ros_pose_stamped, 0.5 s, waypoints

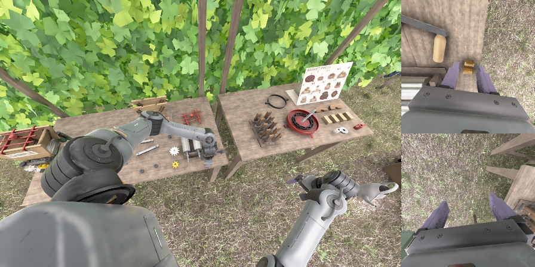R 628 -132 223, 0 0 -100, 0 100 0, 94. L 387 270 25, 0 0 -100, -50 -86 0, 42. Base. Head 57 60. Camera 196 56 904, 27 42 -87, 84 -54 0
right_pose: {position: {x: 0.6276, y: -0.1319, z: 0.2234}, orientation: {x: 0.000, y: 1.000, z: 0.000, w: 0.000}}
right_gripper: {position: 0.0940}
left_pose: {position: {x: 0.3871, y: 0.2703, z: 0.0245}, orientation: {x: 0.965, y: -0.261, z: -0.001, w: 0.000}}
left_gripper: {position: 0.0424}
base: {forward: 0.0000, left: 0.0000, turn_left: 0.000}
head: {pan: 0.999, tilt: 1.051}

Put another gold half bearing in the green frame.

right_pose: {position: {x: 0.6275, y: -0.1320, z: 0.2233}, orientation: {x: 0.000, y: 1.000, z: 0.000, w: 0.000}}
left_pose: {position: {x: 0.3858, y: 0.2701, z: 0.0054}, orientation: {x: 0.965, y: -0.261, z: 0.000, w: 0.001}}
left_gripper: {position: 0.0314}
head: {pan: 0.998, tilt: 1.051}
